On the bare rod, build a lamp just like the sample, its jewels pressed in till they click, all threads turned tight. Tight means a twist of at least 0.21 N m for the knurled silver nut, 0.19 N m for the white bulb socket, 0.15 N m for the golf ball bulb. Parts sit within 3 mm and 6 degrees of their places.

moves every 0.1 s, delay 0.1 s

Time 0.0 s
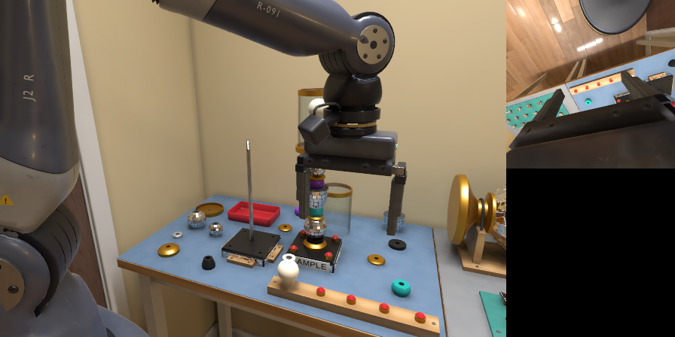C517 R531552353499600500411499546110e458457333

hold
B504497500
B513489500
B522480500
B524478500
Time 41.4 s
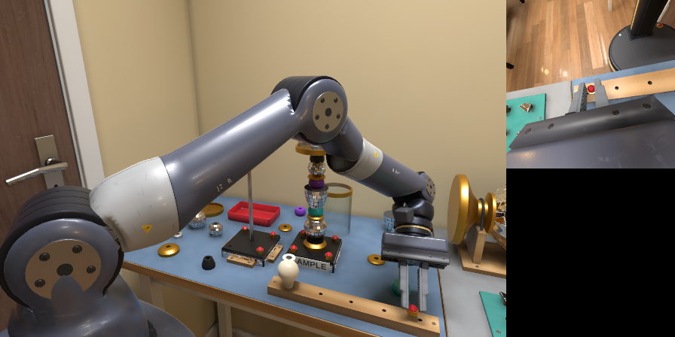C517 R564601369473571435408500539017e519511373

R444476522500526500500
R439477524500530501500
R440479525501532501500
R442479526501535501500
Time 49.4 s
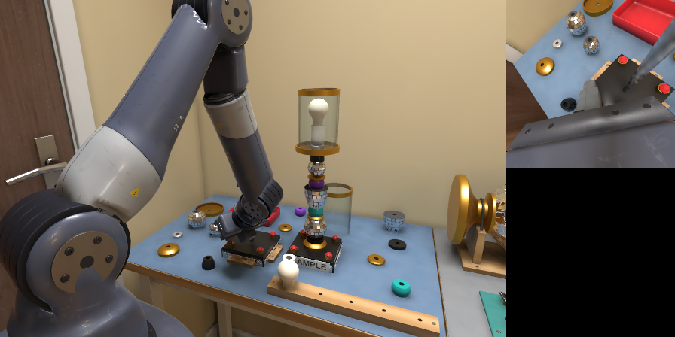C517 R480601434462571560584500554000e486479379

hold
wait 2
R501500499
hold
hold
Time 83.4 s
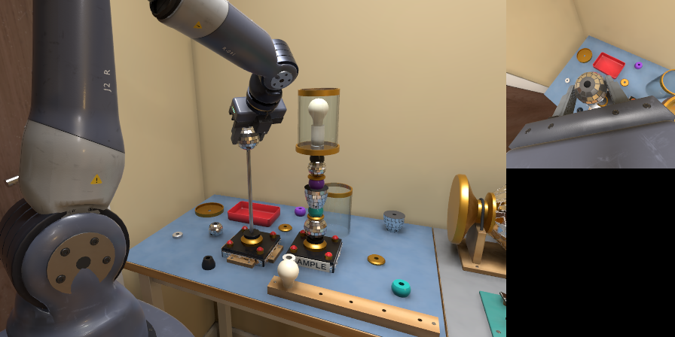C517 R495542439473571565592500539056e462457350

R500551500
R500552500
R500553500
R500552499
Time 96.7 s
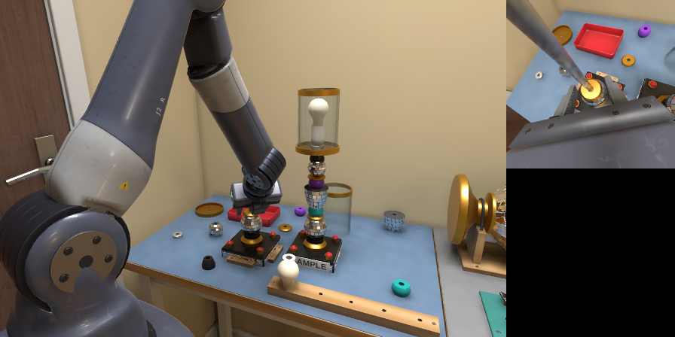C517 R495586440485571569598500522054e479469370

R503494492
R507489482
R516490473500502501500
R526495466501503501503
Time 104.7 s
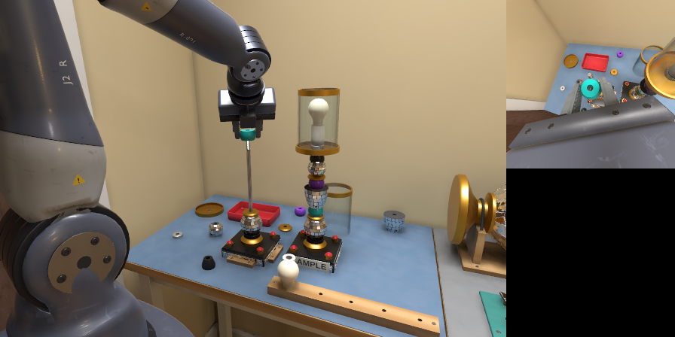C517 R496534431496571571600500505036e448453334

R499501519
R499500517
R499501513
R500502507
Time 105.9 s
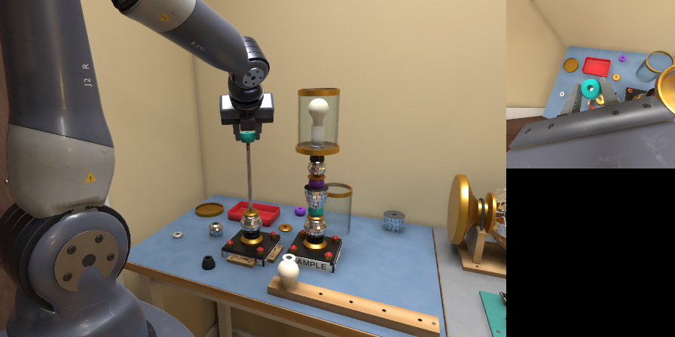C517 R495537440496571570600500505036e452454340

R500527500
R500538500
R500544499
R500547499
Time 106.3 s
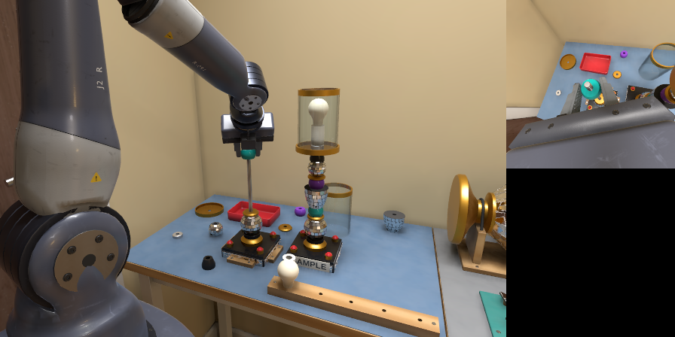C517 R495552440496571571600500505036e458456348

R501548500
R501545500
R500541499
R500535499
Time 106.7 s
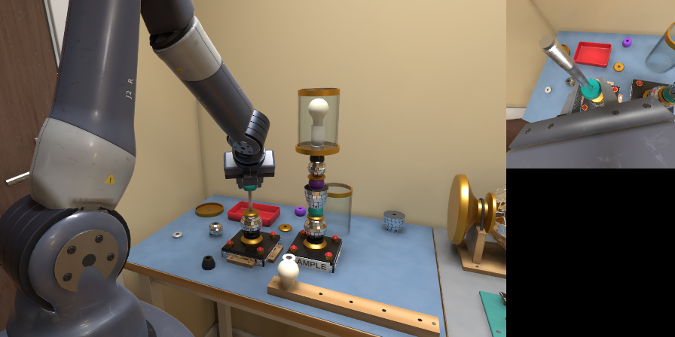C517 R495572440497571571600500505036e468461360

R500529499
R500521499
R500514500
R500507500
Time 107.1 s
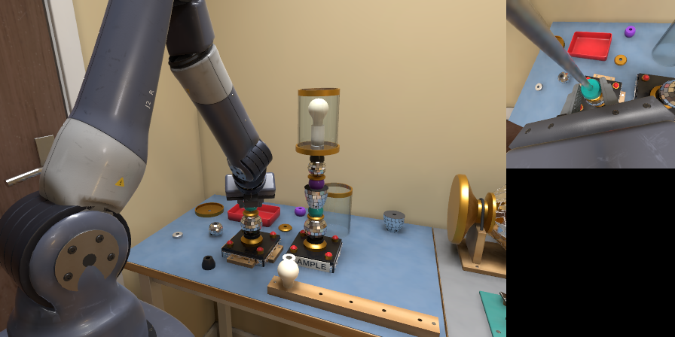C517 R496583440497571571600500505036e474466368

R500502499500500500513
hold
hold
R500499500
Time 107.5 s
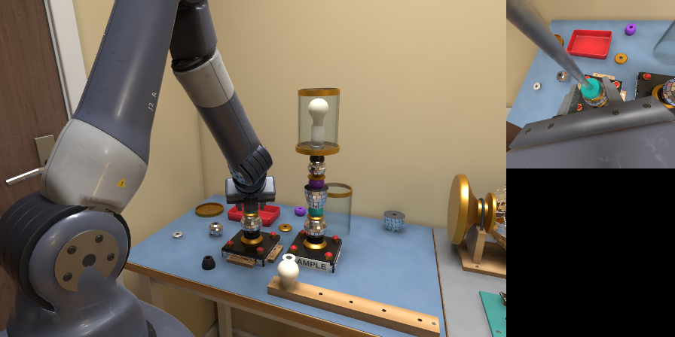C517 R496583440497571571600500504049e474466368

hold
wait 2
R502492491
R505485481
R512482472498501500500
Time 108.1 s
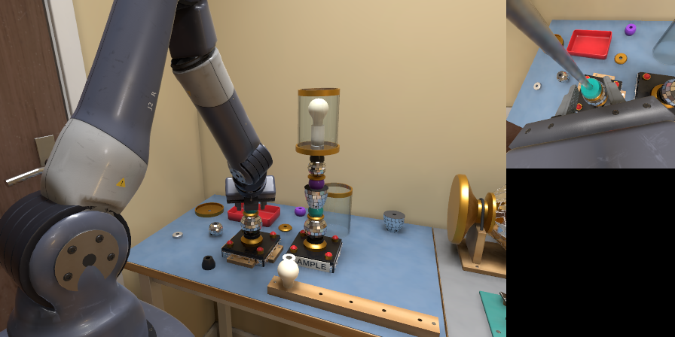C517 R496581437497571571600500505049e473464364

R520484467497503500526
R533487463497504500500
R543491463497503500500
R552494467498502500500
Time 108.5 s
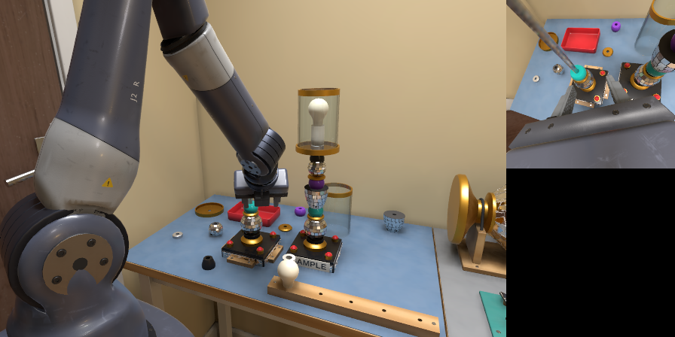C517 R507575423499573568600500501069e473460353

R555497473
R558499481501500500500
R561500489503500499500
R559502498504500499500
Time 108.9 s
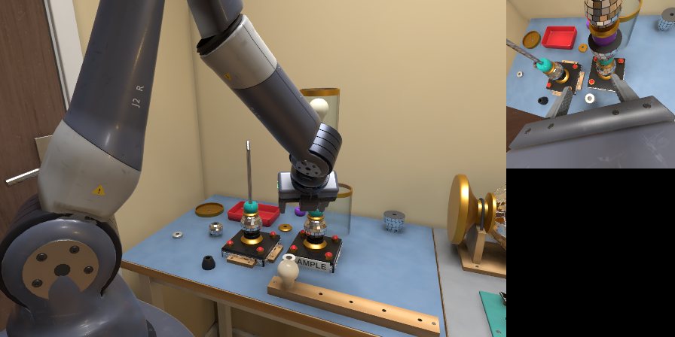C517 R531573412500573568600500500075e486465350

R556503507504500500500
R554506517503502500500
R551508525502504499500
R548510532501506499500
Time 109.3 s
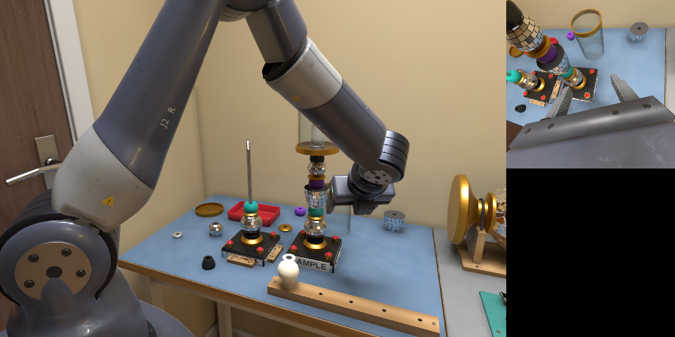C517 R556576416501569572600500498075e502476353

R545511538500507500500
R543512543500508500500
R540512545500509499500
R538512545500510499500
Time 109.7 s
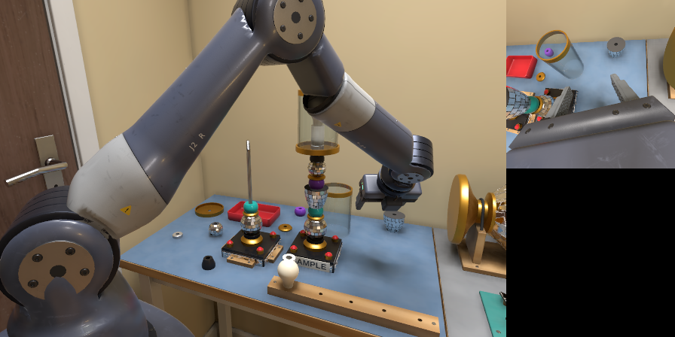C517 R576581432508570571599501488075e512491363

R536513544500510499500
R531513540500509499500
R527514536500508499500
R519513527500506500500
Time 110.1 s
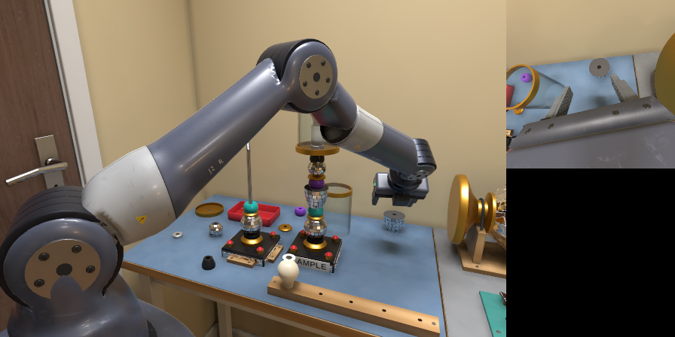C517 R592588450517571569597500476075e518508373

R511511517500504500500
R504507509
R501504504
R500501502
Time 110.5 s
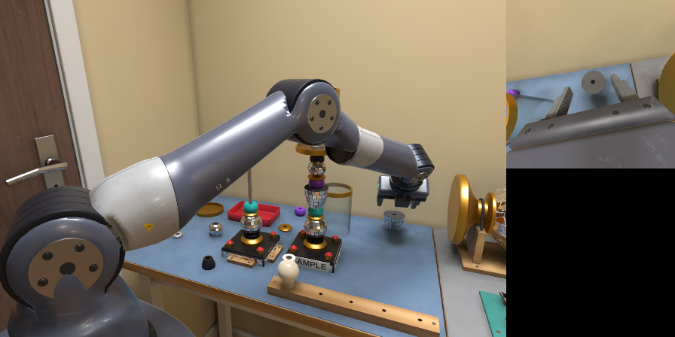C517 R596593456520571567596500471075e519515377

hold
hold
hold
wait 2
R498499499
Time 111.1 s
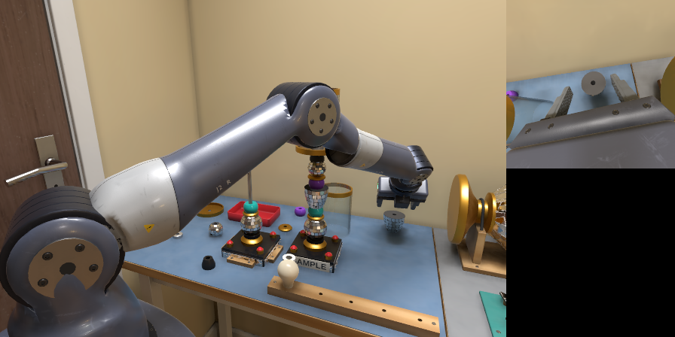C517 R597593457520571568596500471075e519516377

hold
hold
hold
R501507505
R503516511
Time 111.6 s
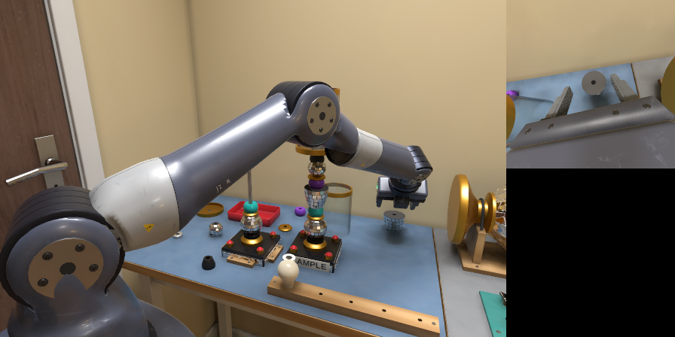C517 R596593457520571568596500471075e519517377

R504523512
R503521509
R501515505
R501509502
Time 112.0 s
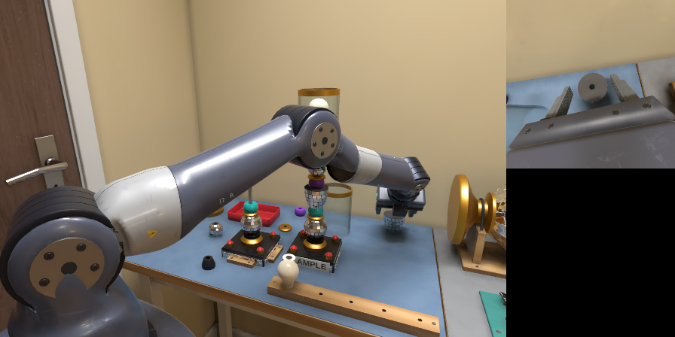C517 R598603462520571567596500471075e521528380

R500504500
hold
hold
R500499499500501500475
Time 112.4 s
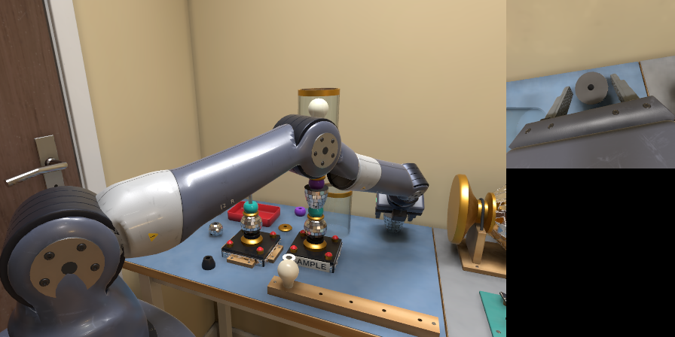C517 R598604462520571568596500471075e521529380

hold
R499498500
hold
hold
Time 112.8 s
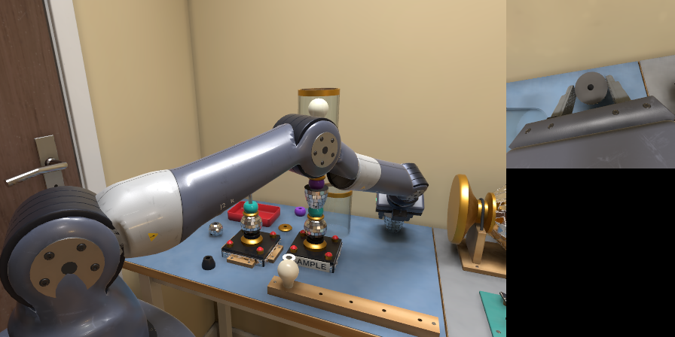C517 R598604462521571567595500470056e521529380

hold
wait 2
R497491497500498499500
R493482493500496499500
R484473483500492500500
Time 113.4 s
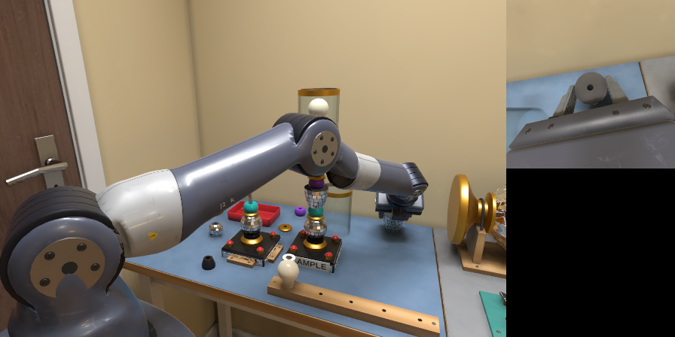C517 R598602461520571568596499472056e520524379

R474467474500487501500
R467464467500483500500
R463466463500481500500
R459466460500481501500
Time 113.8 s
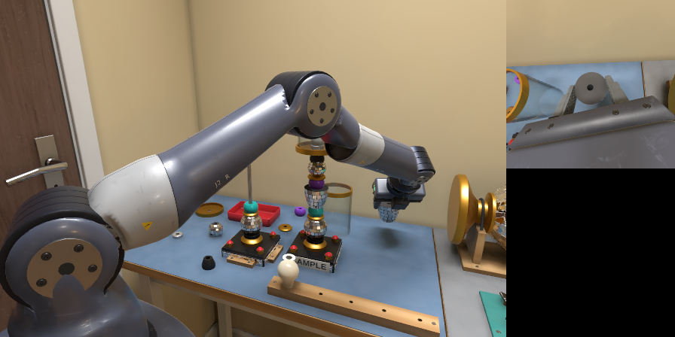C517 R586588450506571571600499492056e517504371

R457467458499481501500
R456468456499482500500
R456469457500483500500
R455469457500486501500
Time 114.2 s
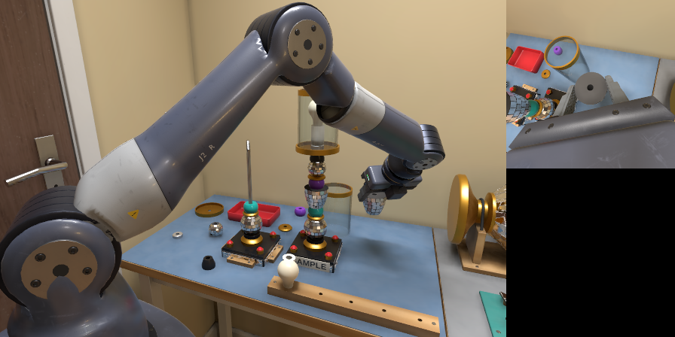C517 R568574432488571570598499518056e509485360

R455470457499488501500
R455471459499491501500
R453471461500493500500
R452471466500492500500
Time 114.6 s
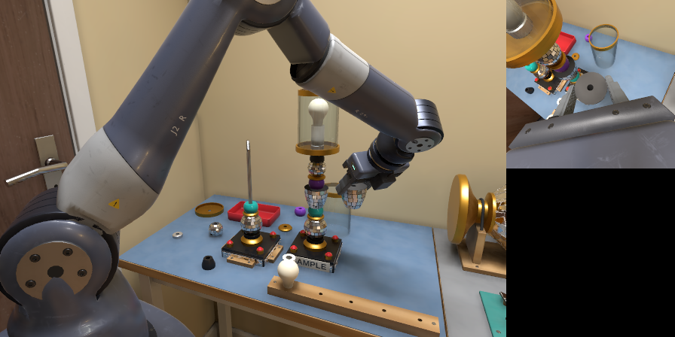C517 R548561415477571567595500533056e494470350

R450470472499491501500
R451470483499491501500
R450468494500490500500
R452466508
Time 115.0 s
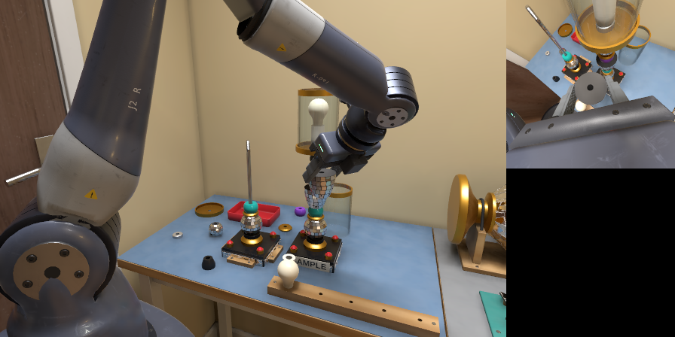C517 R527548405469571564590499544056e476460343

R455465519
R459465527500502501500
R464466531500506501500
R471472528500506500500
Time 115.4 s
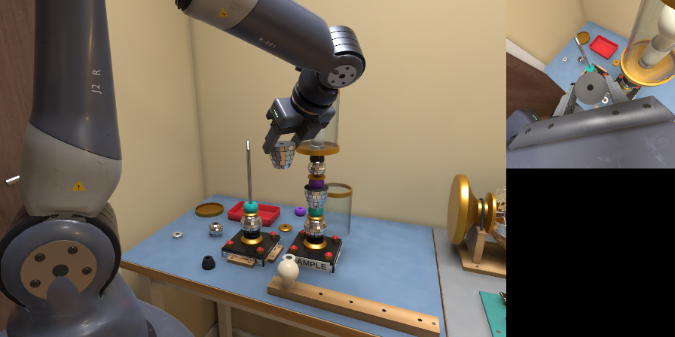C517 R509534415469571563589500545056e459455340

R480480522501505500500
R489488516
R495494508
R499498503500501500500
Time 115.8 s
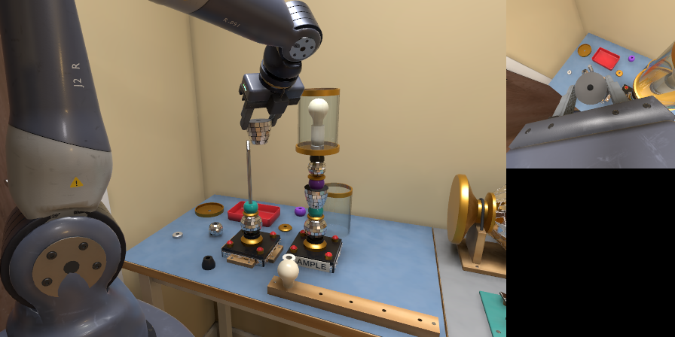C517 R501526424472571565592500540056e454454338

hold
hold
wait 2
R500500500
R501501500
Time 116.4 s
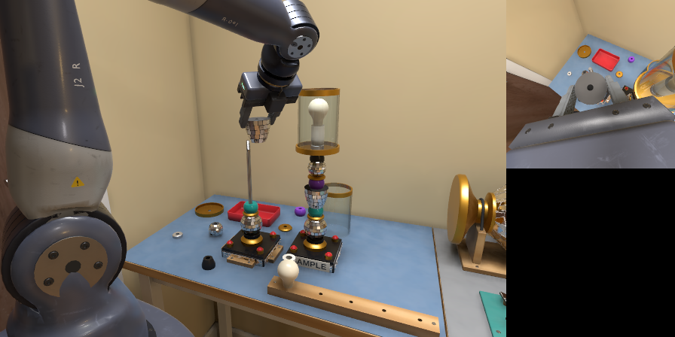C517 R501526424473571565592500539056e454454338

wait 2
R500499499
hold
R497499506
R491500519
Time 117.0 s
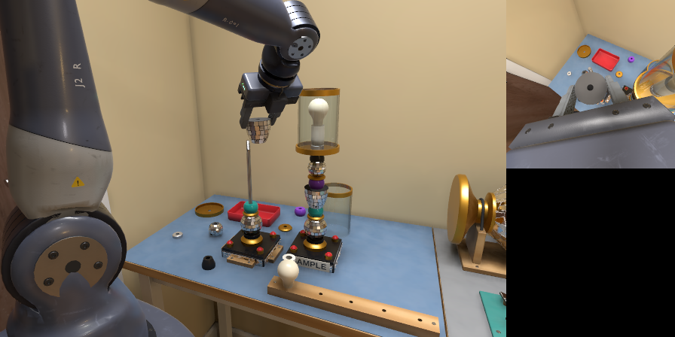C517 R501527424473571565592500539056e454454339

R487501528
R487500530
R490499524
R493501516
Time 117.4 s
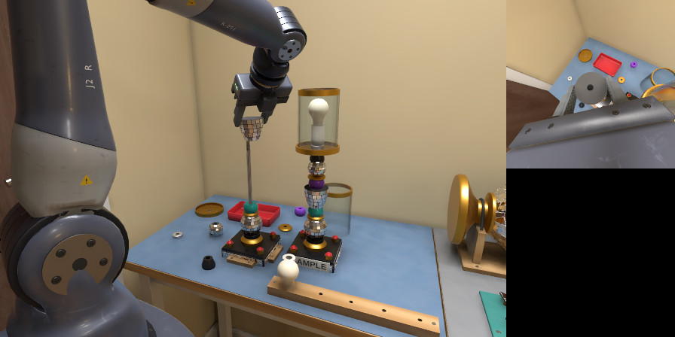C517 R496527436473571565592500539056e456455343

R497502507
R499502502
R500503500
R500504499
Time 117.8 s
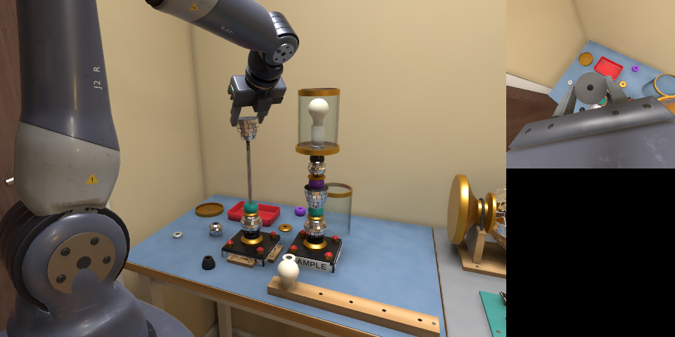C517 R495528439473571565592500539056e457455344

R500504499
hold
hold
hold
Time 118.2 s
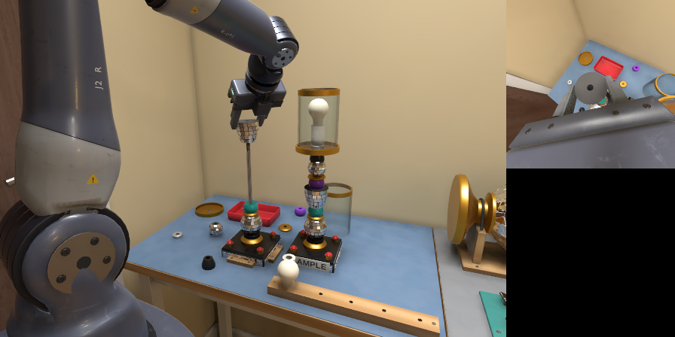C517 R495530439473571565592500539056e457455344

R500513499
R500528499
R500540500
R501548500
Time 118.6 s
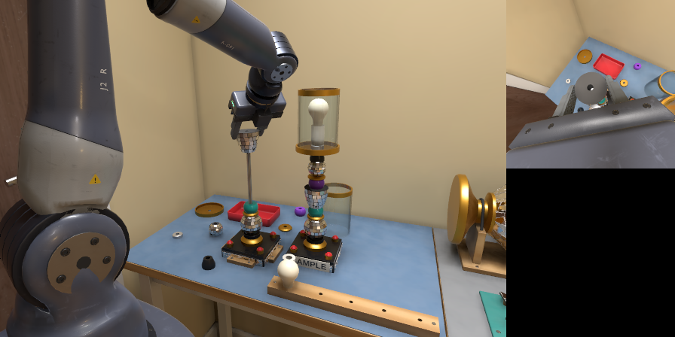C517 R495540439473571565592500539056e461456348

R501550500
R500549499
R500543499
R500535499
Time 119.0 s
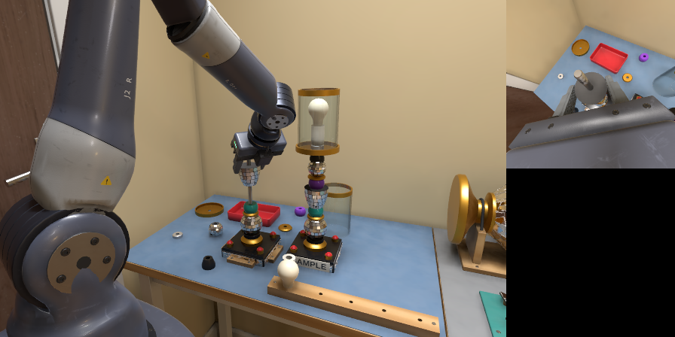C517 R495561439473571565592500539056e469460357

R500525499
R500517499
R500508499
R500502499500500500513
